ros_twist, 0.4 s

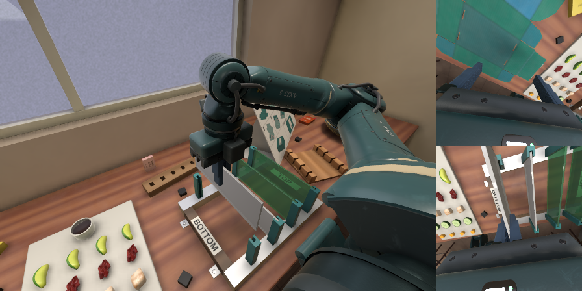R 314 -221 206, 0 0 -100, -1 -100 0, 4. L 340 418 216, 0 0 -100, 30 -95 0, 110. Base. Camera 99 -52 492, 65 -48 -59, -60 -80 0

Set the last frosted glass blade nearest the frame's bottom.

right_twist: {linear: {x: 0.001, y: 0.000, z: -0.064}, angular: {x: 0.00, y: 0.00, z: 0.00}}
right_gripper: {position: 0.000}
left_twist: {linear: {x: 0.000, y: 0.000, z: 0.000}, angular: {x: 0.00, y: 0.00, z: 0.00}}
left_gripper: {position: 0.110}
cmd_vel: {linear: {x: 0.000, y: 0.000}, angular: {z: 0.000}}
